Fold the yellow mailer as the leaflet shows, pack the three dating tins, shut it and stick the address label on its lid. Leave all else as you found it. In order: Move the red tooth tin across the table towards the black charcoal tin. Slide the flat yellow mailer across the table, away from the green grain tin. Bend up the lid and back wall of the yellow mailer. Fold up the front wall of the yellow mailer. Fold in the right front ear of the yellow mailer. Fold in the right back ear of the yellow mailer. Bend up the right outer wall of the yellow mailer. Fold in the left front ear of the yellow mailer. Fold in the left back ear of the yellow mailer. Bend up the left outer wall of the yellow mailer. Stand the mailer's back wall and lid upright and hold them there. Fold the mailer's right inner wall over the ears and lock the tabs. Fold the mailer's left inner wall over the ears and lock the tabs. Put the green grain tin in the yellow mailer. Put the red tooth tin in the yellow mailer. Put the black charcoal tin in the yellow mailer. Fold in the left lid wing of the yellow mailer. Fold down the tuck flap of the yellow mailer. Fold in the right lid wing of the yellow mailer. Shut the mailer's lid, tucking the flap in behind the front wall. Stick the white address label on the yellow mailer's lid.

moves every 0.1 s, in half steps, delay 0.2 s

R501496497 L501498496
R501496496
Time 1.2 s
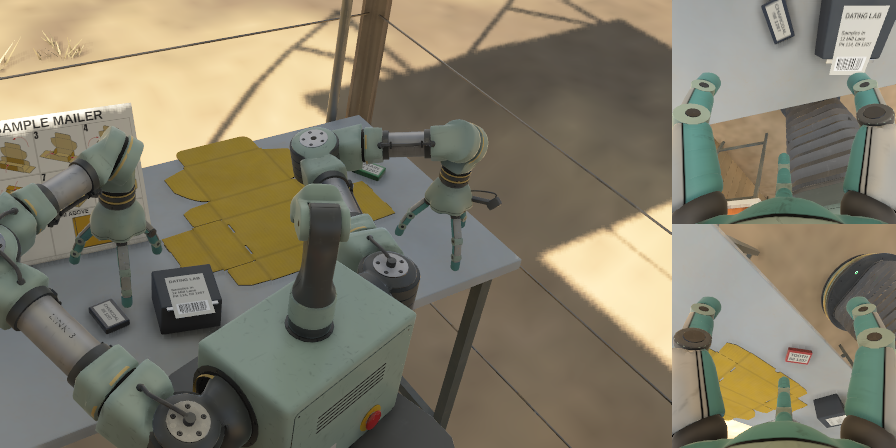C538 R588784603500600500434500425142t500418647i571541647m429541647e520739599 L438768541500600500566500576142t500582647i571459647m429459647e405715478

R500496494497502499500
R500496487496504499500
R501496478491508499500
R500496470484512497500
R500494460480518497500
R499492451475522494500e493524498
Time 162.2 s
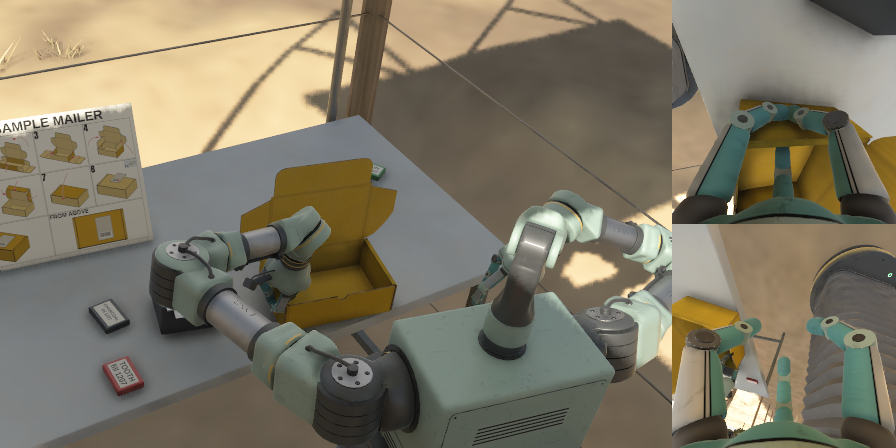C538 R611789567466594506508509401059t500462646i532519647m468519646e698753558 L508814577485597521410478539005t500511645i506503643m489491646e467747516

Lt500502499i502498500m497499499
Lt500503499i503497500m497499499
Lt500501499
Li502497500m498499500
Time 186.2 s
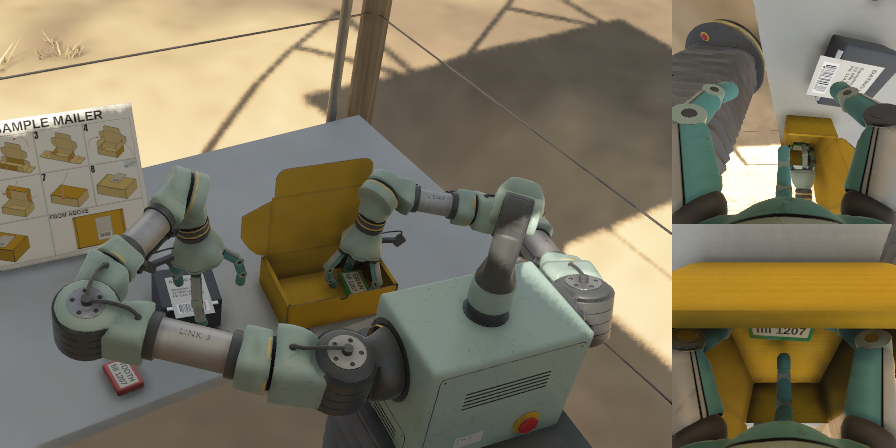C538 R544819601482598493489490401081t500440646i544527646m470517645e625766598 L476780543517598508415511552112t500564647i555468647m445468647e441733473

Rt500506500m495503500
Rt500499500i504502500m493504500
R499496496t500494500i507503500m492505500
R496488495t500494500
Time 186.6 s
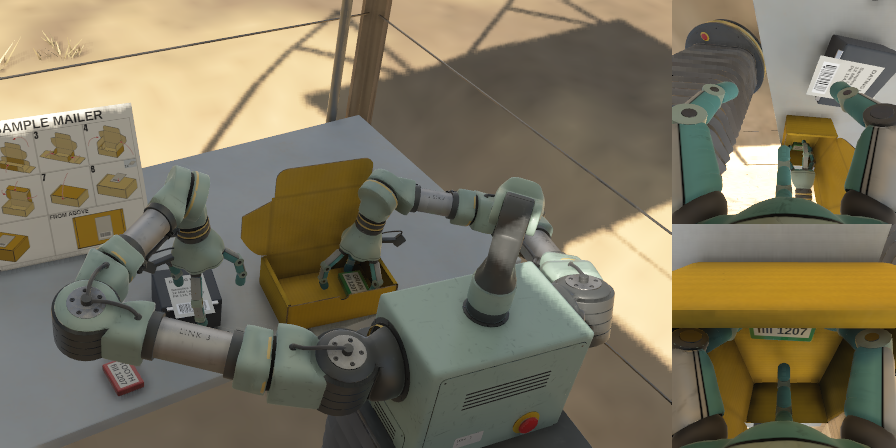C538 R544819601483598492489490401087t500447647i544526646m456525646e625766598 L476780543517598508415511552112t500564647i555468647m445468647e441733473

R496452495
R497408497
R499370498
R502360499
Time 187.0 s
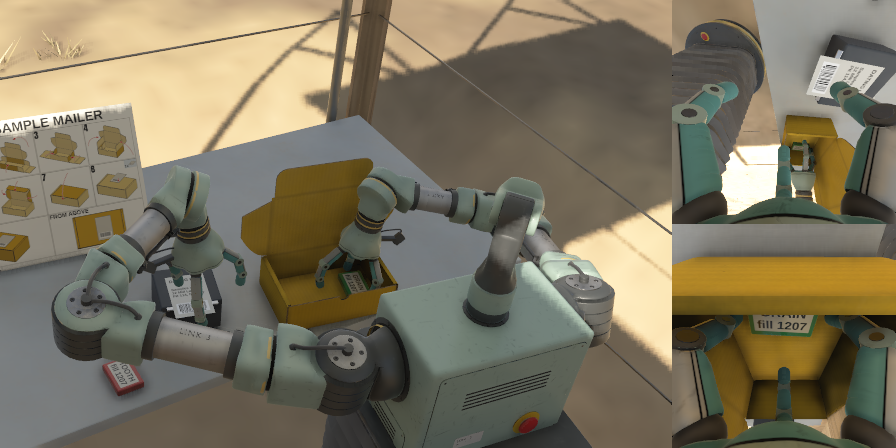C538 R543816601483598492489490401101t500441647i551529646m449529646e624765599 L476780543517598508415511552112t500564647i555468647m445468647e441733473

R504392499
hold
hold
hold
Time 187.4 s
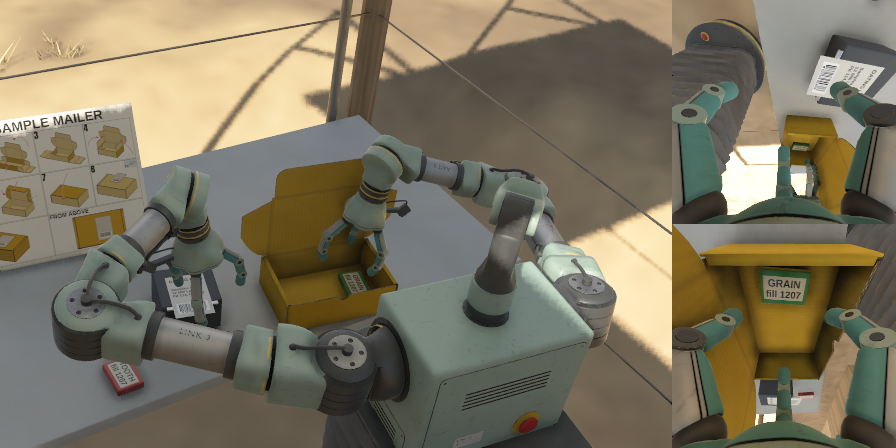C538 R543797601482598493489491401102t500441647i551529646m449529646e623753601 L476780543517598508415511552112t500564647i555468647m445468647e441733473

hold
hold
R540490498504500501500t500505500i496498500m504498500 L474522488500498500500t500502500i502499500m498499500
R576486498511498502500t500508500i492495500m508495500 L448548479501496502500
R610482498516498503500t500505500i497498500m503498500 L421570469503494501500
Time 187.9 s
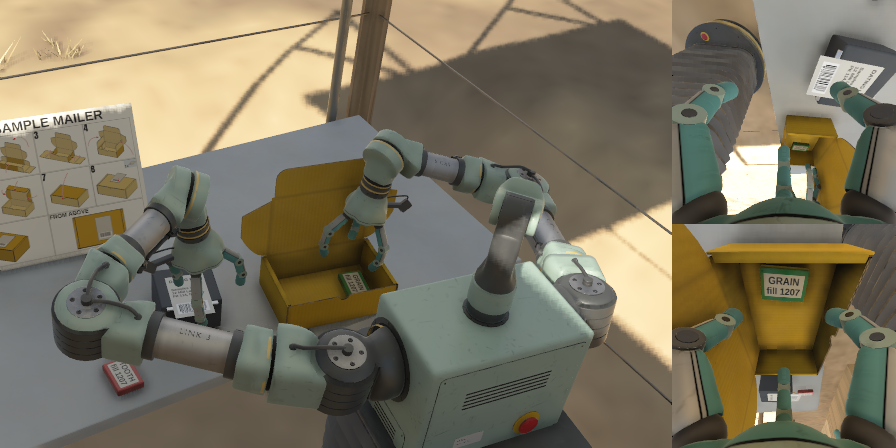C538 R543795601483598492489490401102t500441647i551529646m449529646e623751601 L476780543517598508415511552112t500564647i555468647m445468647e441733473

R625480497516498503500t500506500i493496500m507496500 L412580464503492501500
R629480498516498503500t500507500 L408582463503492501500
R629480498516498503500t500507500i492496500m508495500 L405584462503492501500
R627480498518498502500t500511500i490495500m510494500 L405584462501494502500
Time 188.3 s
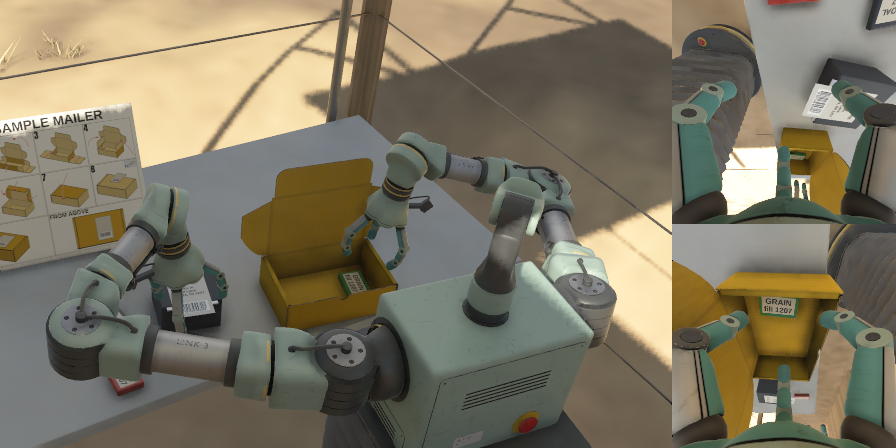C538 R556793601481598499490497401088t500448647i545526646m455526646e636750602 L466789539517598509414510550116t500566647i557467647m443467647e440737466

R623482498517498500500t500506499i491495499m509495499 L410580463501494502500
R590486497t500502500i498499500m502499500 L435558473
R554490497506500500500t500504499i495497499m505497499 L462532484
Rt500515497i483490495m517490495 L485512493
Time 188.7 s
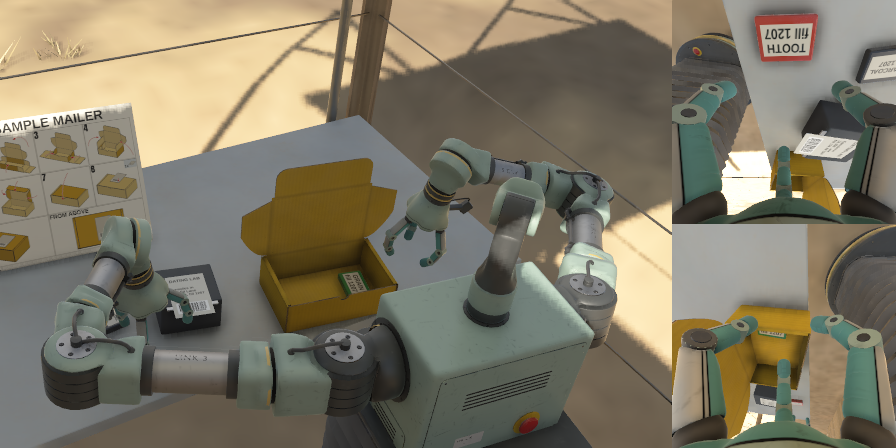C538 R575791601480598508490506401064t500459646i535520646m465520646e656748598 L451802534517598510412510547116t500566647i557467647m443467647e441742457

Rt500502500i497498500m503498500
Ri504502502m496503502
Rt500494502m491505503
hold
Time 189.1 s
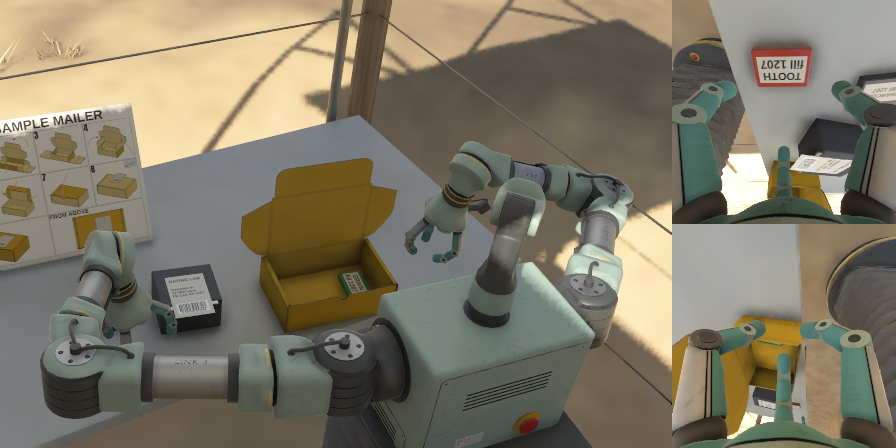C538 R582790601480597510491509401042t500468645i524514644m476514644e662747596 L446807532516598510412510546116t500566647i557467647m443467647e441743456

Ri502501500
L504496499
L506496500
hold
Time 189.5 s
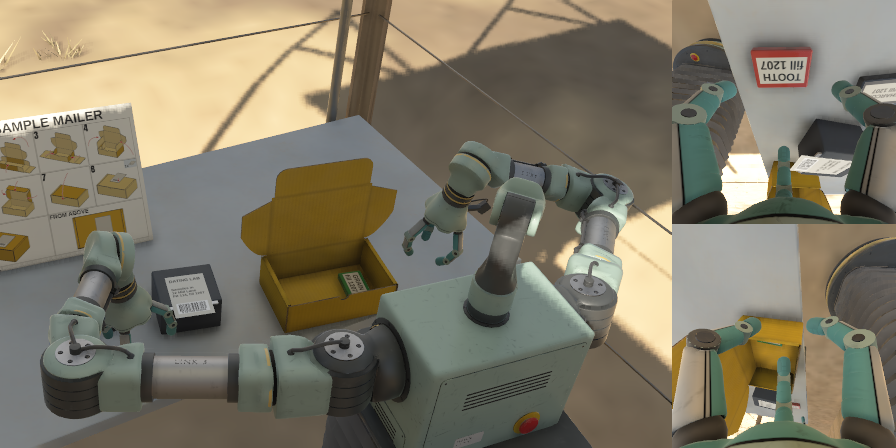C538 R582790601480597510490509401059t500462647i533519647m467519647e662747596 L446807532516598510411510546116t500566647i557467647m443467647e441743455

hold
hold
L502496499
hold
L502496499
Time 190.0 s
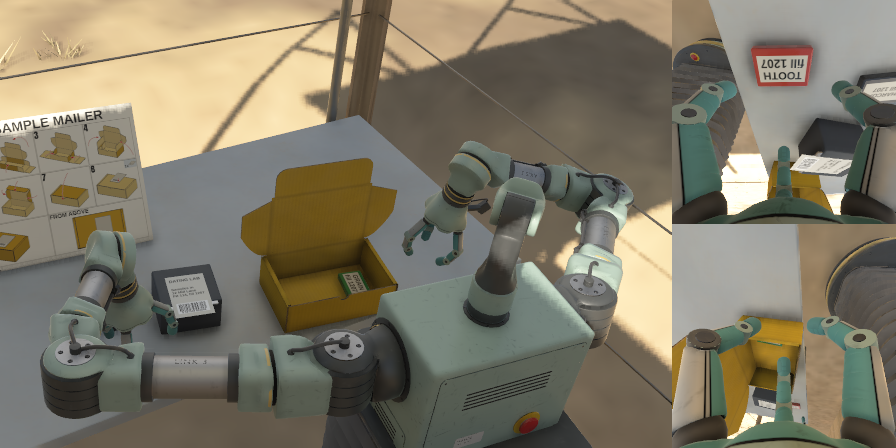C538 R582790601480597510490509401060t500462647i533519647m467519647e662747596 L446806532516598510412510546116t500566647i557467647m443467647e441743455

L504512499t500495500i496502500m503502500
L505542496500498500500
L504568494500496500500i497502500m503502500
L504574492t500495500i493504501m507504501
L502560495t500501500i498501500m501501500
L500536494t500499500i497502500m503502500
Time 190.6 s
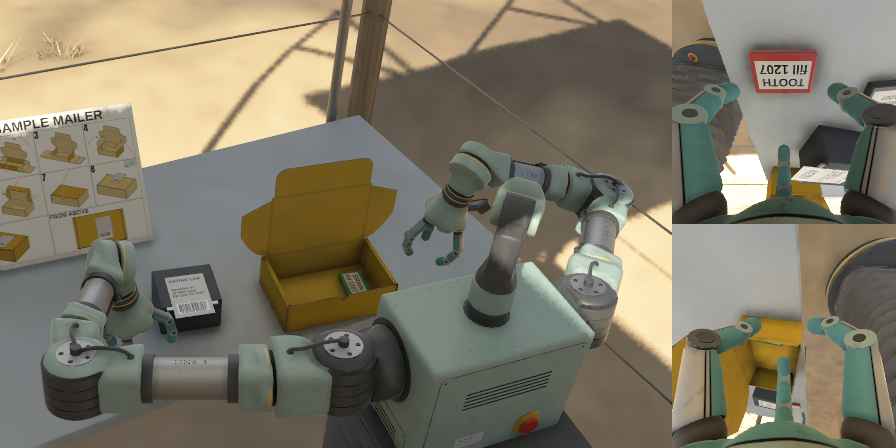C538 R582790601480597510490509401060t500462647i533519647m467519647e662747596 L447813532516598510411510545108t500561647i553469647m446469647e441744456

L498516494t500492499i492505499m508504499
L496504495t500489500i491506500m509505500
L496498495t500490500i490506500m510505500
L497498497t500493500i490506500m510506500
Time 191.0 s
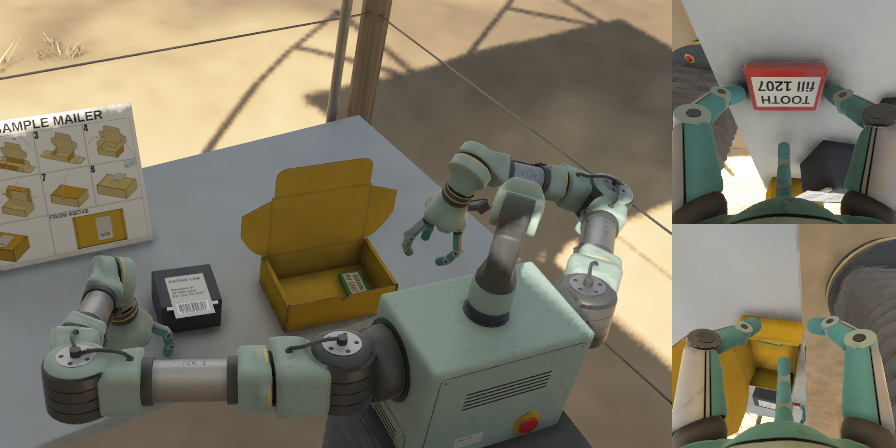C538 R582790601480597510490509401060t500462647i533519647m467519647e662747596 L447819531516598511411510544093t500555647i546473647m453473647e441746456

Lt500507500i501500500m510506500
Lm510506500
Lt500494500i494505499m505503499
Lt500479497i479513495m516509494
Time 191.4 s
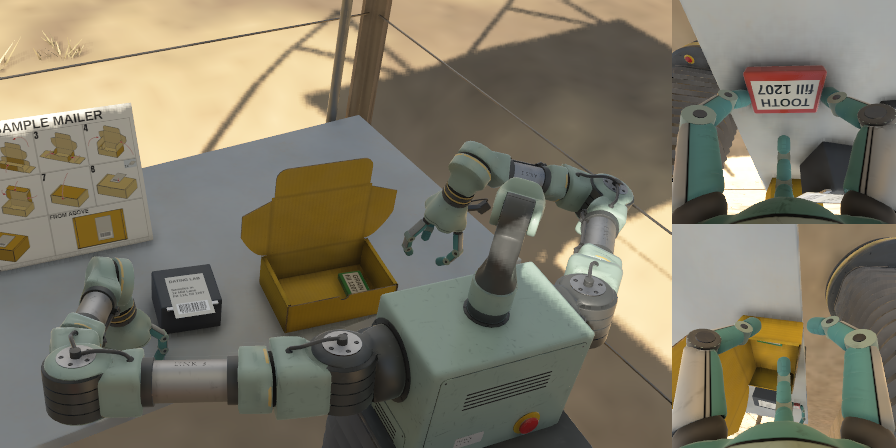C538 R582790601480597510490509401060t500462647i533519647m467519647e662747596 L446820531516598511411510544081t500555647i542475647m464479647e441747455

L502476499500502500500t500469494i467519489m526515488
L504432499500504500500t500469493i467524486m526515487
L511392507500506500500t500467492i469531485m519511490
Re496500501 L528370519500506500500t500467491i476536486m508505497e498462518
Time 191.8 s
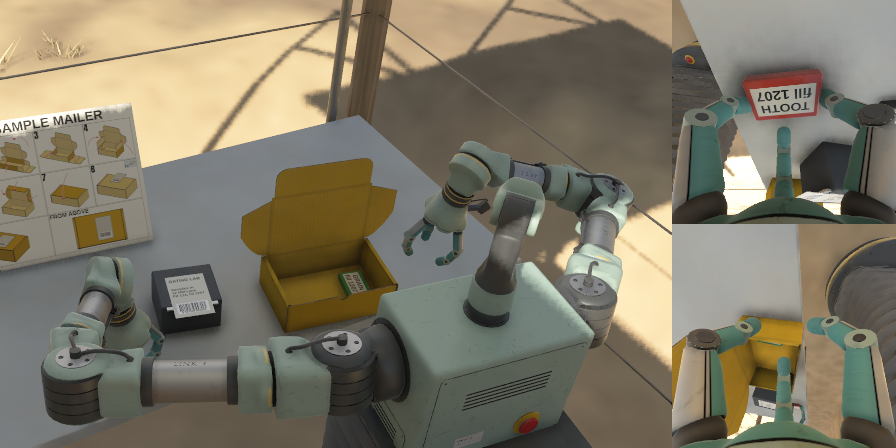C538 R582790601480597510490509401060t500462647i533519647m467519647e662747596 L446819531516598511411510544057t500549646i531470645m485491639e441746455

L552374538500508500500i478538486m505502499
L576392557500508500500i479539485
L594414572500508500500i479540485m501499500
L609438582500508500500i480541485m500498501
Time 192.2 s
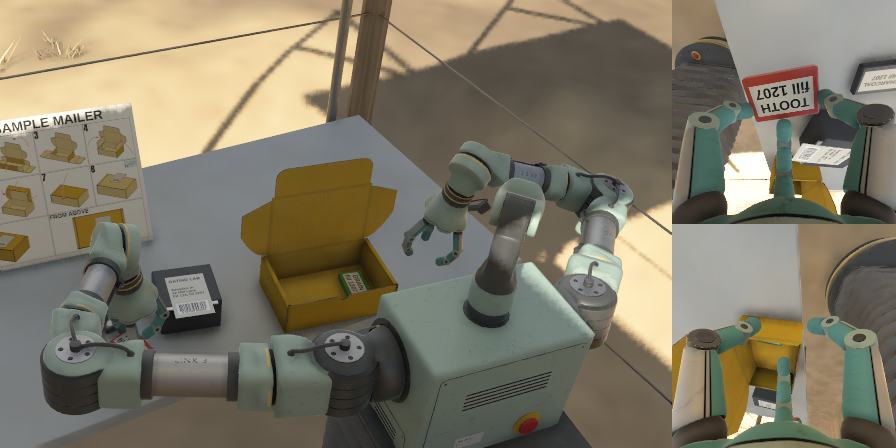C538 R582790601480597510490509401060t500462647i533519647m467519647e662747596 L450801534516598511412509547048t500548646i528469645m495497636e441742456

L617456587500508500500i480542484m500497501
L622474590500508500500i480540485m502502498
L623484591500508500500i481541486
L623492591500508500500
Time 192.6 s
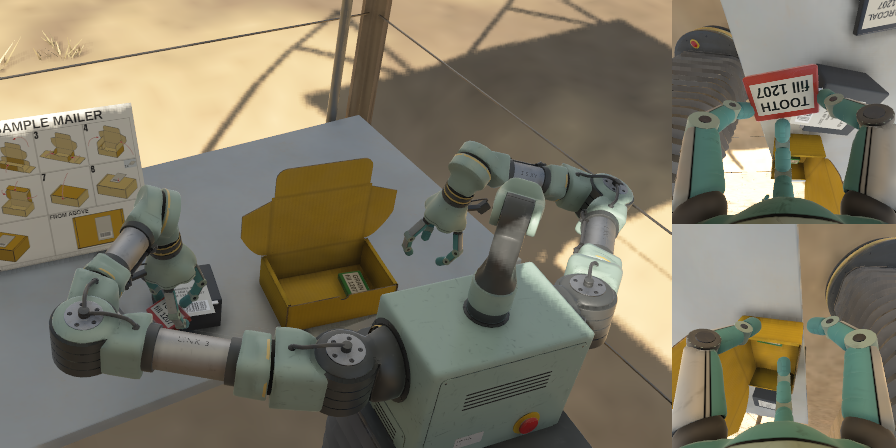C538 R582790601480597510490509401060t500462647i533519647m467519647e662747596 L466791547517598509415510551049t500549646i528469645m495495637e440738470

L623496591500508500500i482544484m500497501
L623496591500508500500e541498636
Re498510501 L625496593502508499500i481543485m501502500e553494638
L625496591502508499500
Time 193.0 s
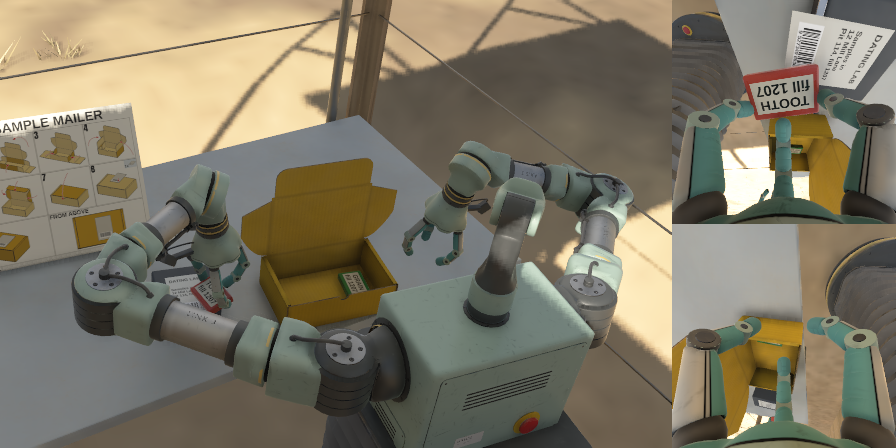C538 R582790601480597510490509401060t500462647i533519647m467519647e662747596 L484790561517598508417510555048t500549646i529470645m496496636e443738490

L623504591502508499500
R501498497 L619510593502508499500i482545484m499496501
L615518594500508500500
L613526595i482542485m501501499
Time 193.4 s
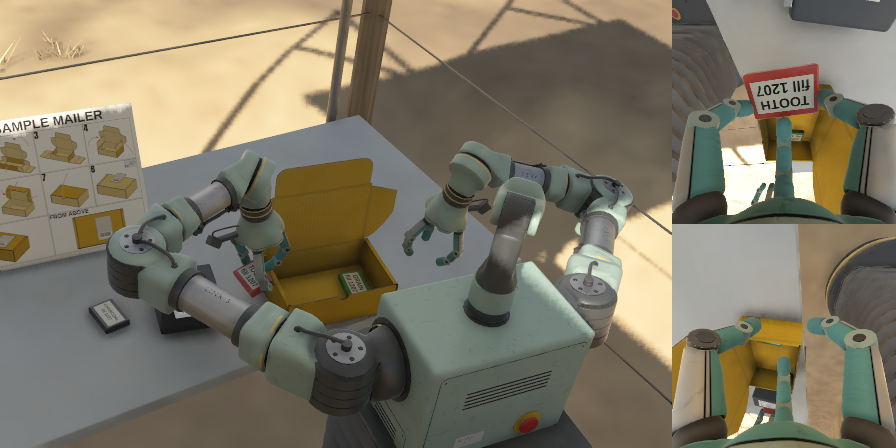C538 R582790601480597510490508401060t500462647i533519647m467519647e662748596 L503790575517598508419510558048t500549646i530470646m496498636e452737510

L599524583
L567518554
L536508527
Lt499467491i482544484m500496501
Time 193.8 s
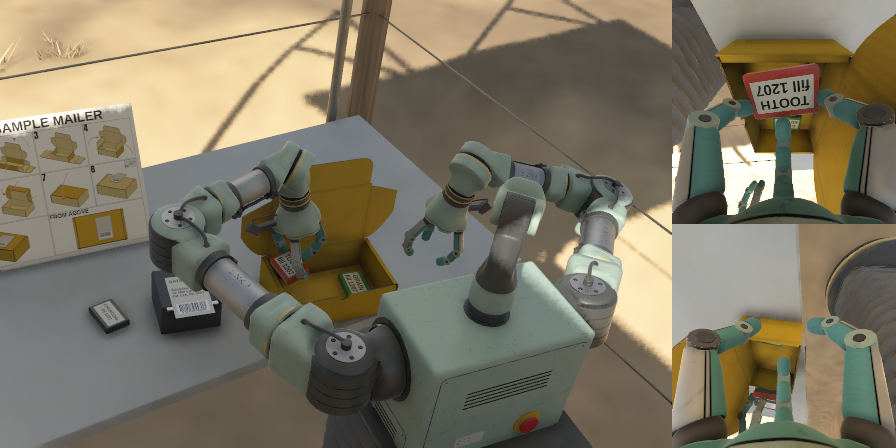C538 R582790601480597510490508401060t500462647i533519647m467519647e662748596 L520794590517598507421510560048t500549646i530470646m496497635e465739528

hold
L499496496502500499500t499467491i482542485m500501499
hold
hold
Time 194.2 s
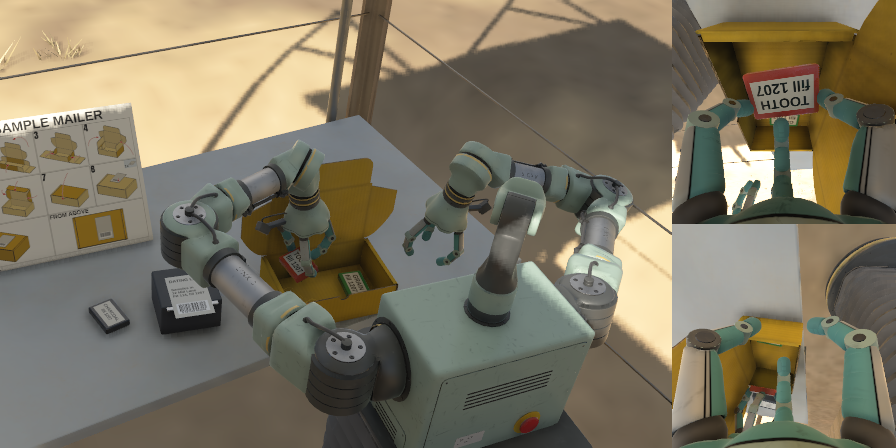C538 R582790601480597510490509401060t500462647i533519647m467519647e662748596 L523795592517598507421510561049t500549646i530471646m497494636e469739532

Lt499467491i483542486
hold
hold
L497498497
L496500495
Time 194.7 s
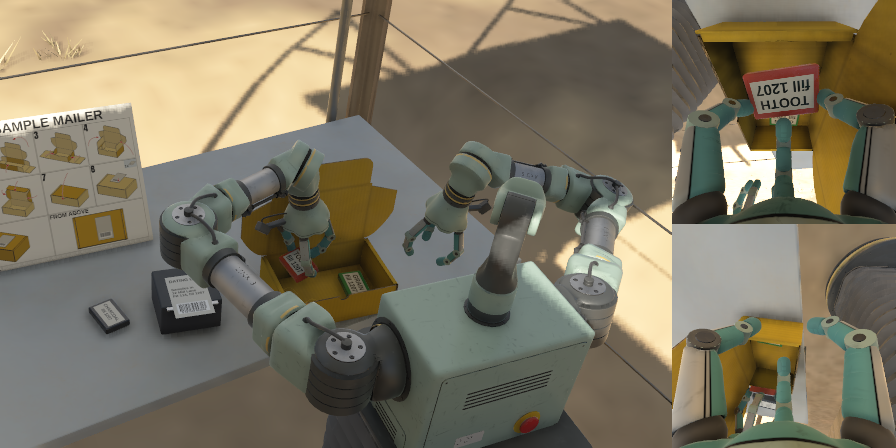C538 R582790601480597510490508401060t500462647i533519647m467519647e662748596 L523795592518598508421510561048t500549646i531471646m496498635e468739532

hold
hold
hold
hold
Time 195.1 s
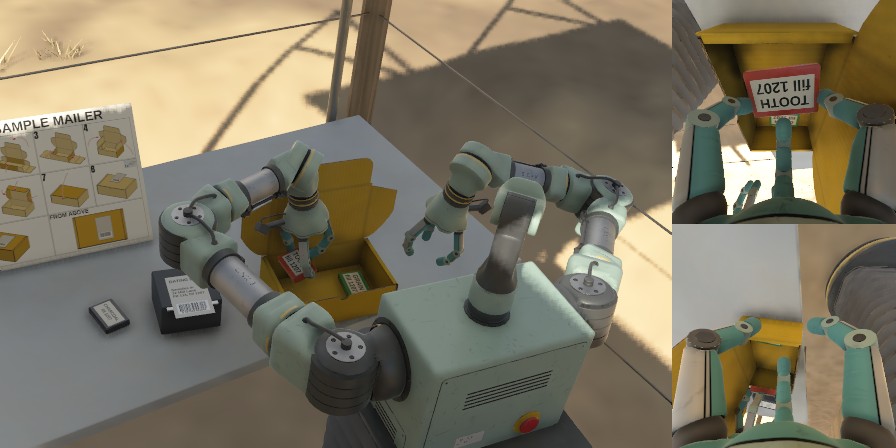C538 R582790601480597510490508401060t500462647i533519647m467519647e662748596 L522795592518598508421510561048t500549646i533472646m496498635e468740532

L501522497
L501550497
L501576497
L499588498
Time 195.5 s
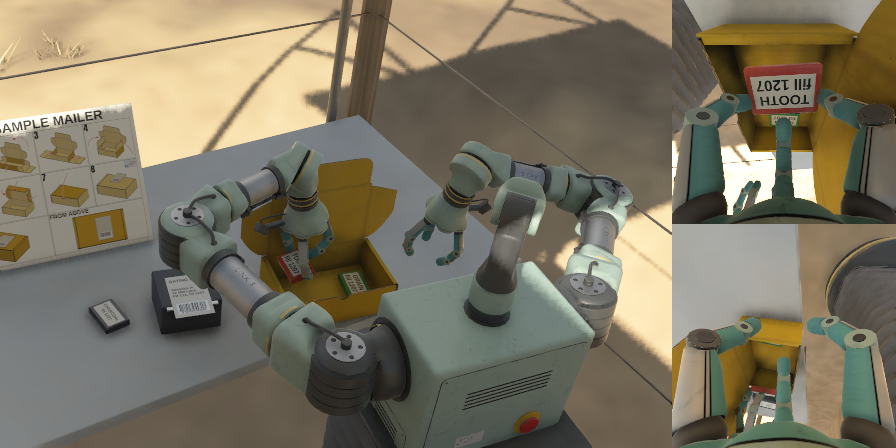C538 R582790601480597510490508401060t500462647i533519647m467519647e662748596 L522796592518598508421509561049t500549646i536473647m496498635e468740532

L499588496
L499582496
L501568496
L501552496t499475494i479530490
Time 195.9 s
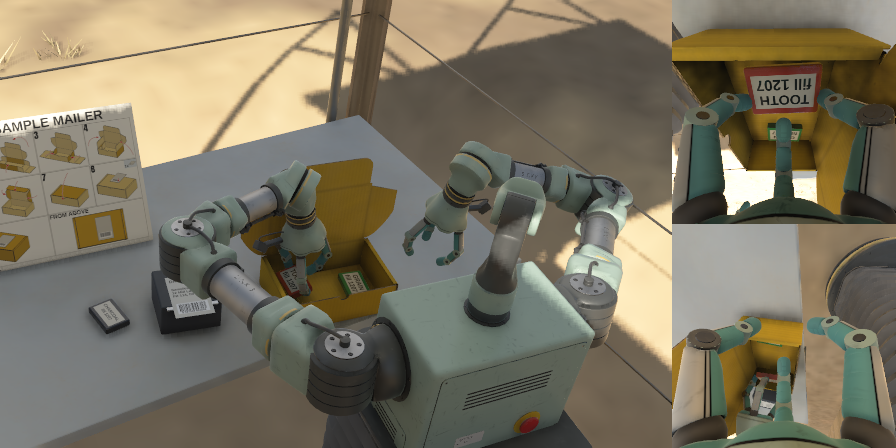C538 R582790601480597510490508401060t500462647i533519647m467519647e662748596 L522808592518598507421510561050t500549646i537473647m496498635e468748532

L499532498t500491499i492508499
Lt500501500i501500500m499500500
L499506498t500502500i503500500m498499500
Lt500503500i504500500m497498501
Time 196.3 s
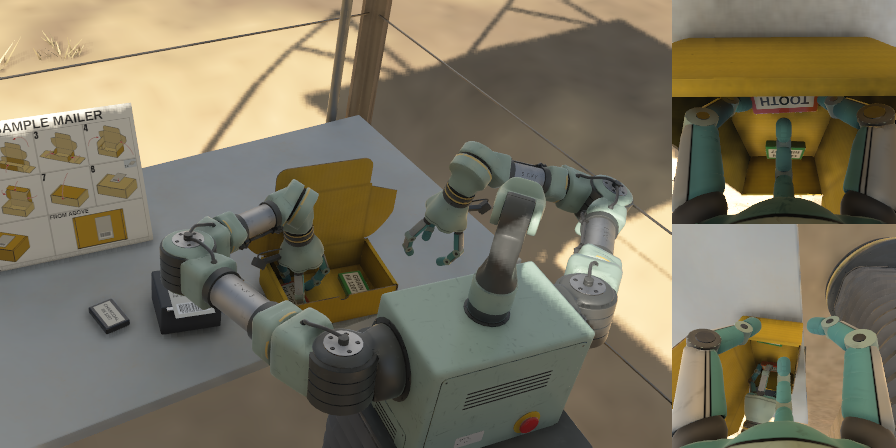C538 R582790601480597510490508401060t500462647i533519647m467519647e662748596 L522818592518598507421510561050t500549646i536472647m496498635e469754531

Lt500504500i504500500m496497501
Lt500508500i509499500m479488508
Lt500505500i507501500m468482510
Lt500500501i503503500m470483509
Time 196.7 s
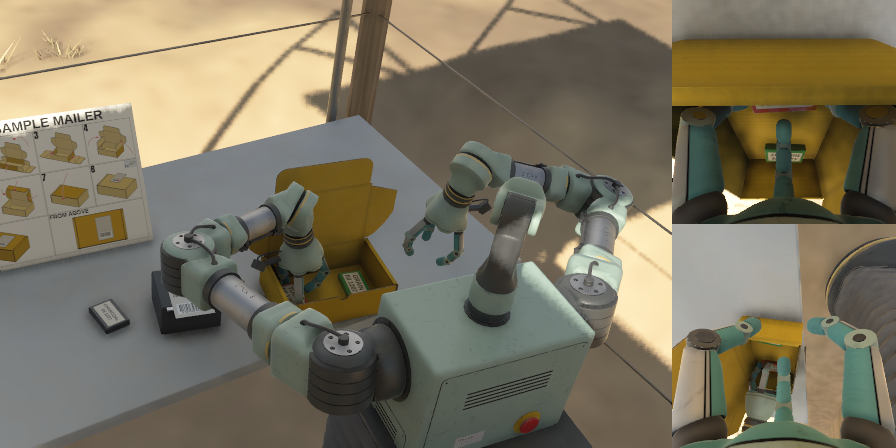C538 R582790601480597510490509401060t500462647i533519647m467519647e662748596 L522819592517598507421509561057t500553646i540471647m494496635e469754532

Lt500496500i499503500m479488504
Lt500494500
Lm494497501
Lt500502500i504499500m493496500
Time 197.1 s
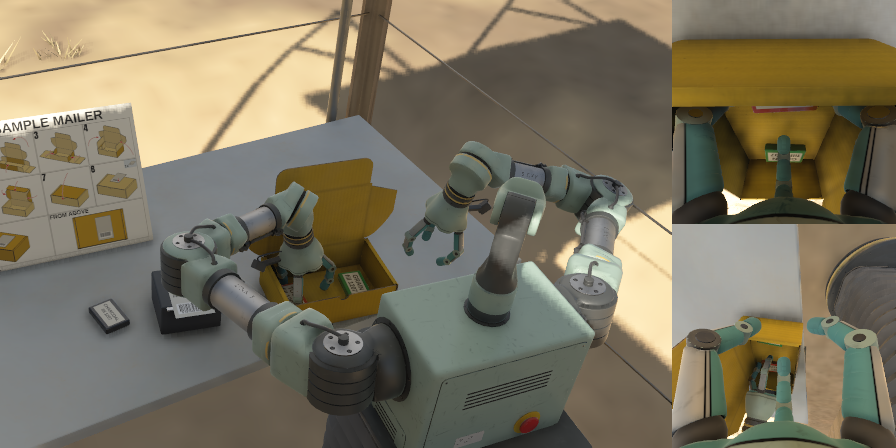C538 R582790601480597510490508401060t500462647i533519647m467519647e662748596 L522819592518598507421509561086t500556647i545473647m462478646e469754531

L504496499t500507500i507497500m491495500
L506488500
L506452500
L504412501
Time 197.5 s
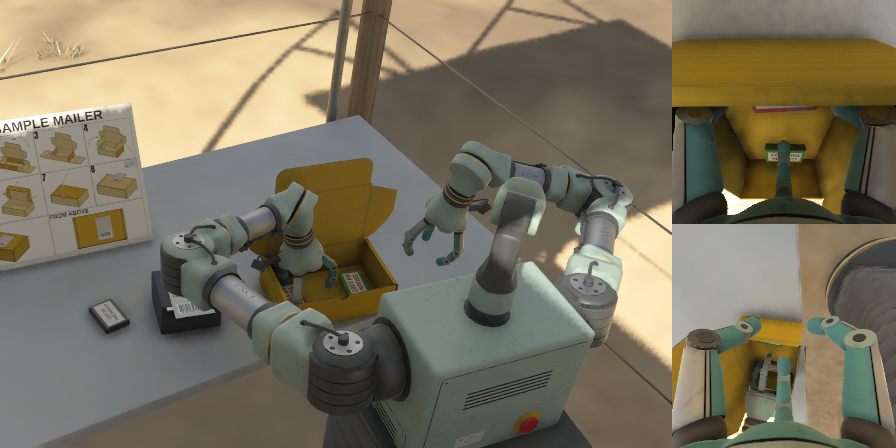C538 R582790601480597510490508401060t500462647i533519647m467519647e662748596 L522819592518598507421510561094t500555646i548472647m453473647e469754531

L502378499
L493368494500496500500t500503500i503499500m497499500
L456390480495484504500t500507500i506497500m494497500
L414422463491468505500
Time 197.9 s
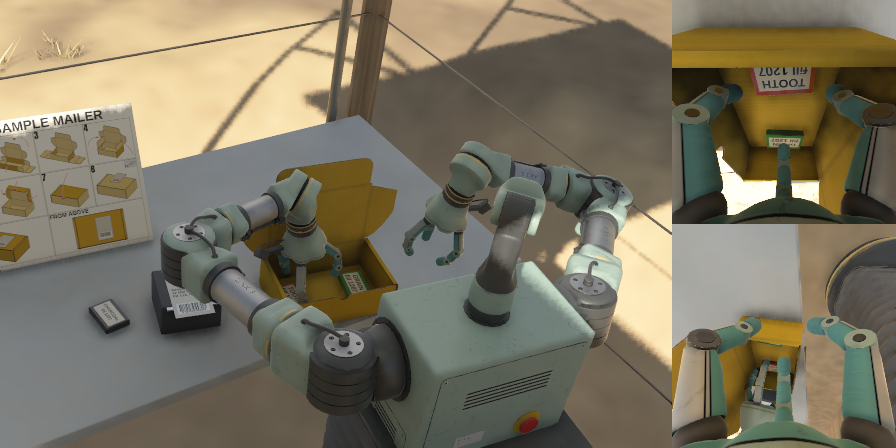C538 R582790601480597510490508401060t500462647i533519647m467519647e662748596 L523809592518598508421509561102t500559646i551470647m449470647e469748532

L380452450488456509500
L365468441486450509500
L360476436486448509500
L361480434485448512500
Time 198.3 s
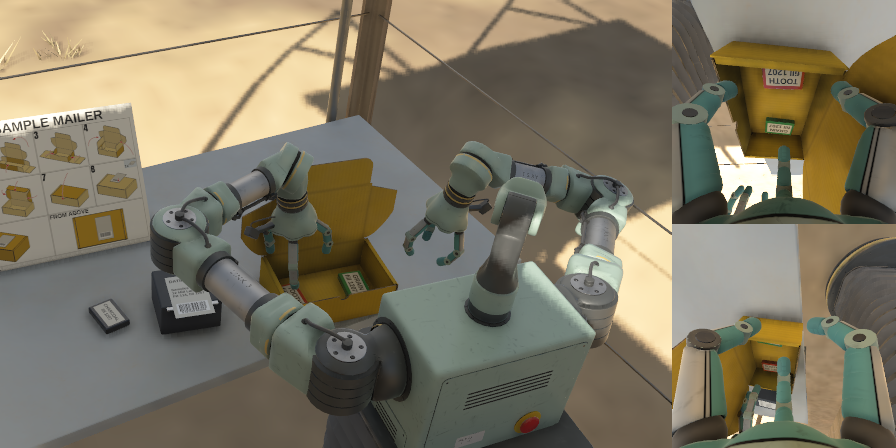C538 R582790601480597510490508401060t500462647i533519647m467519647e662748596 L514795588514599507414509550114t500565646i557468647m444468647e464739527

L363484433487448511500
L364488430488446513500
L362490431490446512500
L361492434488446515500
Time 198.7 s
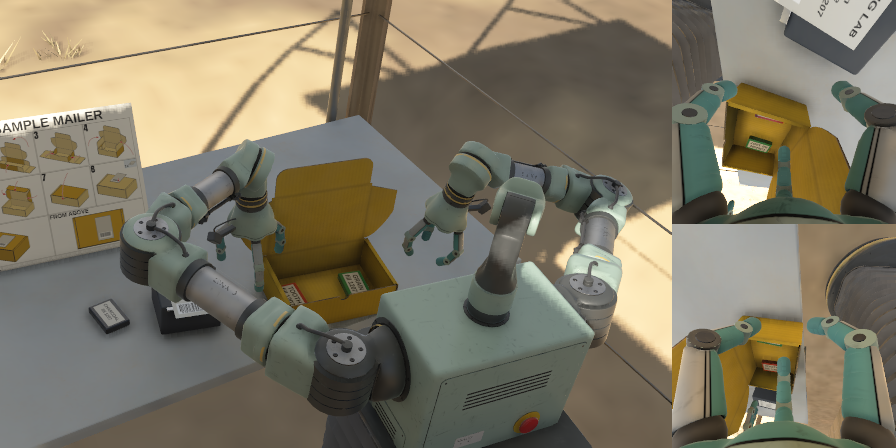C538 R582790601480597510490508401060t500462647i533519647m467519647e662748596 L492792579508600502403507524115t500566646i557468647m443468647e454735515

L360494438491444516500
L359494445491444516500
L358498454494444517500
L355500459494444517500
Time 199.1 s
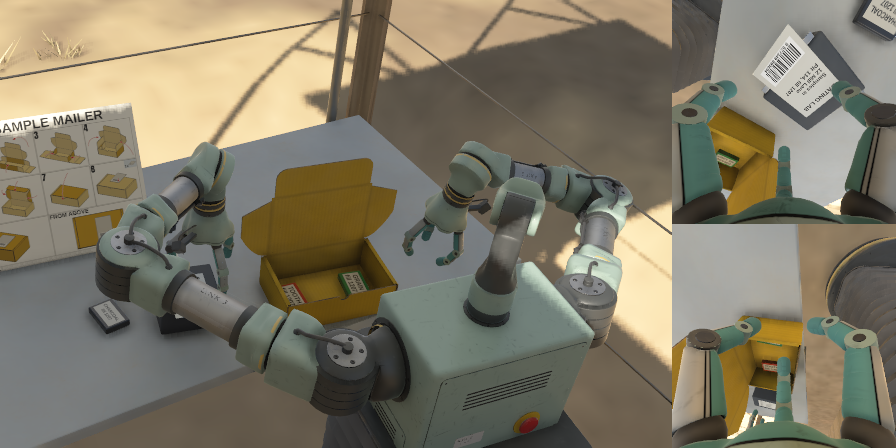C538 R582790601480597510490509401060t500462647i533519647m467519647e662748596 L470791569501600498400500495115t500566646i557468647m443468647e448733503

L358500462494444517500
L359504464496446518500
L364518473496452518500
L372538481497458516500
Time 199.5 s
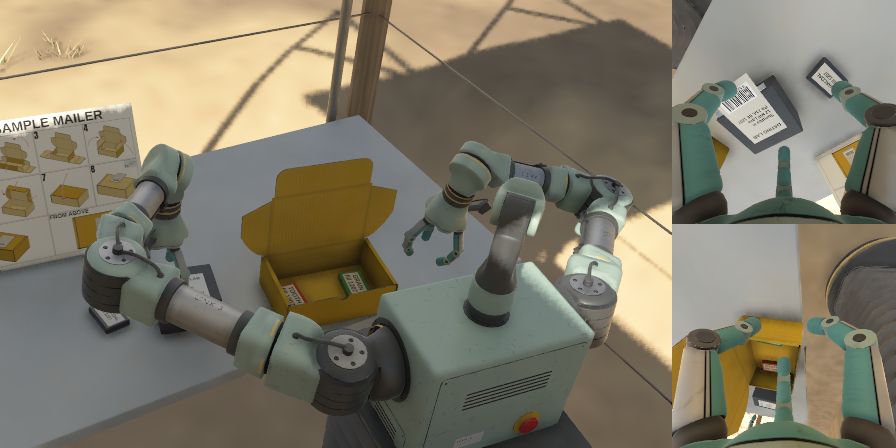C538 R582790601480597510490509401060t500462647i533519647m467519647e662748596 L448791563493600493406492466115t500566646i557468647m443468647e446732496

L392570495498466513500
L411592503500472511500
L443578506
L469548503
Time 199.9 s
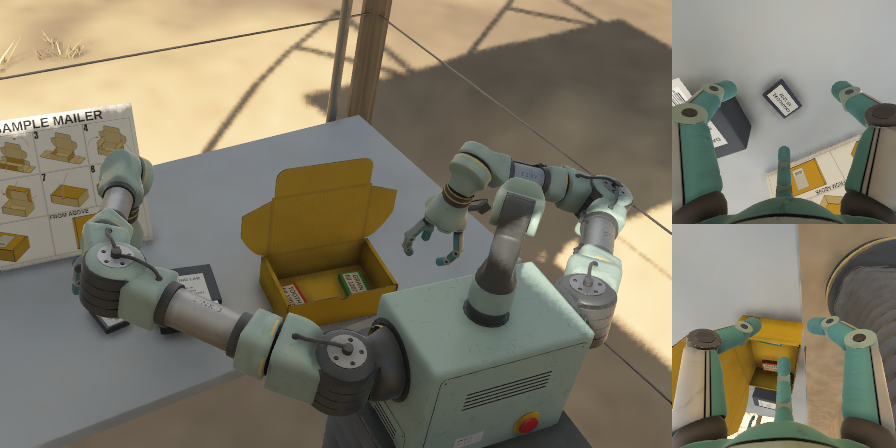C538 R582790601480597510490509401060t500462647i533519647m467519647e662748596 L428796560488599489418484445115t500566646i557468647m443468647e445734496

hold
L499502498
L503498497501500502500
hold
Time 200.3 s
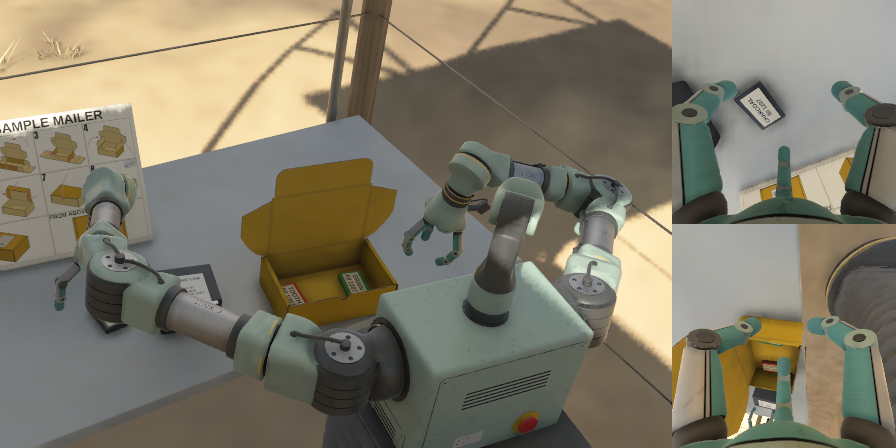C538 R582790601480597510490509401060t500462647i533519647m467519647e662748596 L420806560486598488423481439115t500566646i557468647m443468647e446740499

hold
L504520499500498500500t500496500i497501500m503502500
L506542500t500493501i496502501m505503501
L506556498500496500500t500484501i485509501m516509501
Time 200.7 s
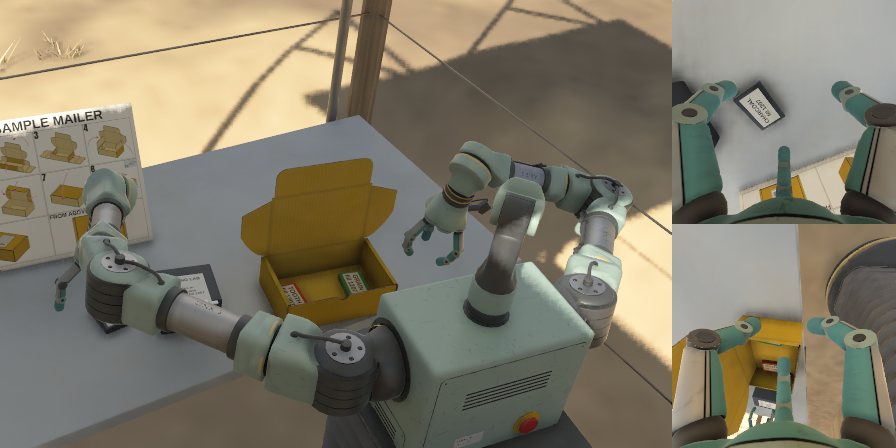C538 R582790601480597510490509401060t500462647i533519647m467519647e662748596 L420807560485598488423481439115t500566646i557468647m443468647e446740499

L506558498t500499500i497501500m504502500
L503550497t500491499i487508499m514508499
L504542499t500505499i501499499m498498499
L504526501t500501499
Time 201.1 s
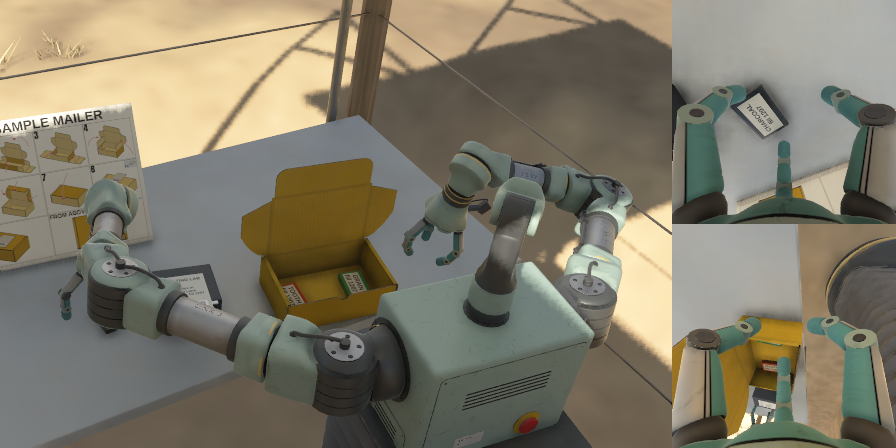C538 R582790601480597510490509401060t500462647i533519647m467519647e662748596 L420814560485598488424481438093t500555647i547473648m454473647e446744499

L507514502t500501500i500500499m501500500
L508504504t500490500i501500500m500501500
L508500504t500487500i501500500m499500500
Lt500488500m498499500
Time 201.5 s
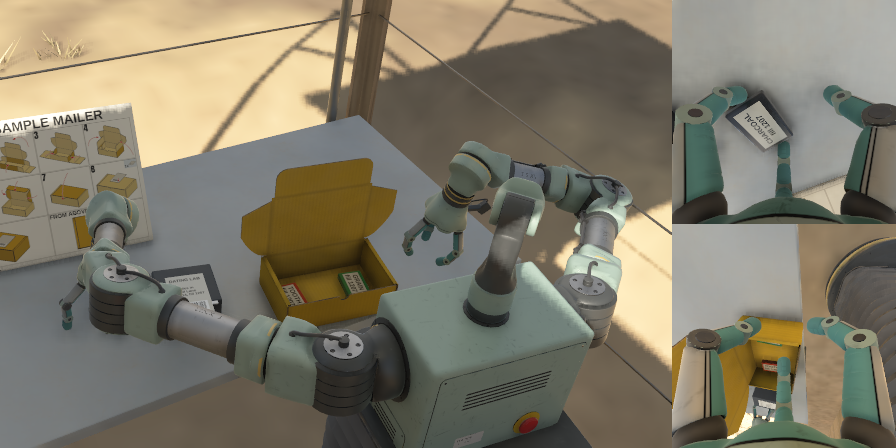C538 R582790601480597510490509401060t500462647i533519647m467519647e662748596 L421820560485598488424481437093t500556646i547473647m454473647e447747500

Lt500488500m499499500
L504498499t500488500
Lt500498500i493503500m507504500
Lt500491497i480511497m520511497
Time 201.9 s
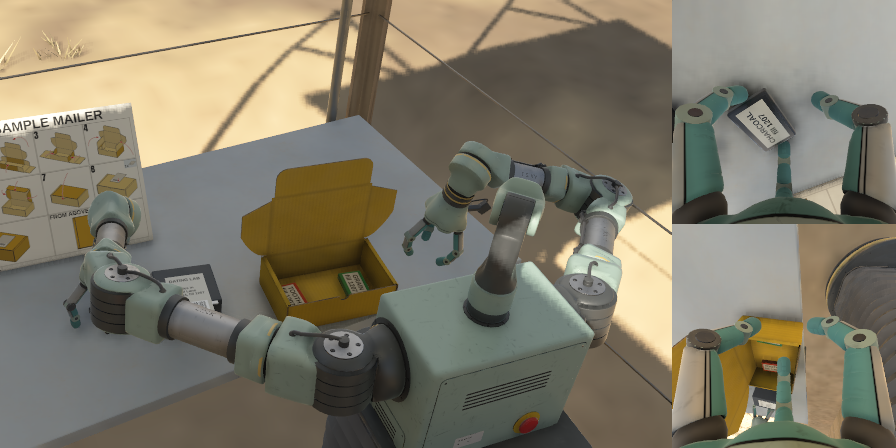C538 R582790601480597510490509401060t500462647i533519647m467519647e662748596 L421820561485598488424481437083t500541647i547474647m454473647e447748501

L502490499t500481493i467518491m532519491
L502452499500502500500t500475490i462520486m538520486
L504410499500506500500t500484493
L518376496500508500500t500494498i463511488m537510488
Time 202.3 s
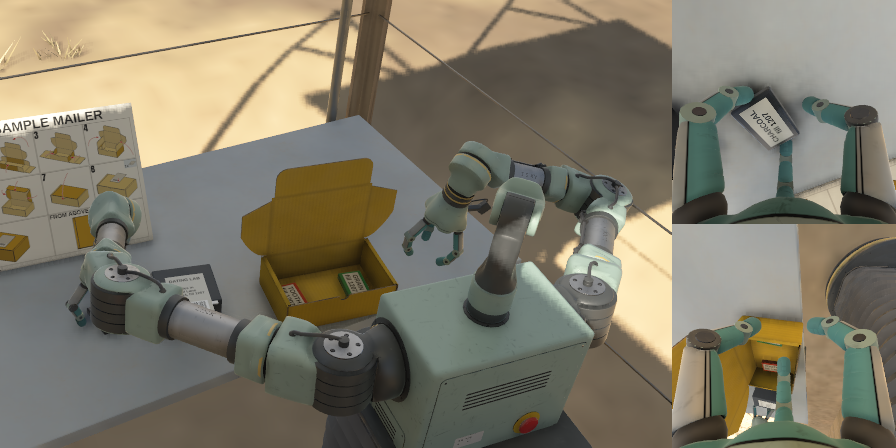C538 R582790601480597510490509401060t500462647i533519647m467519647e662748596 L422820561485598488424481437064t500528644i543482646m458482646e447748501

L538368494500510500500t500496499i463510488
L569380492500510500500
L595400493500510500500t500495498
L619426495500510500500
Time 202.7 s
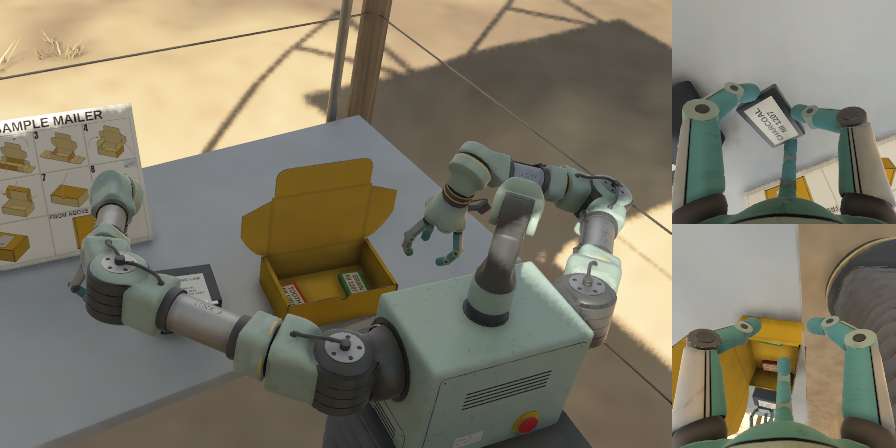C538 R582790601480597510490509401060t500462647i533519647m467519647e662748596 L423805561485598489422481440055t500518640i542487645m458487645e446739498

L634448500500510500500
L643466505500510500500i462509488
L645478511499510498500
L647486517499510498500
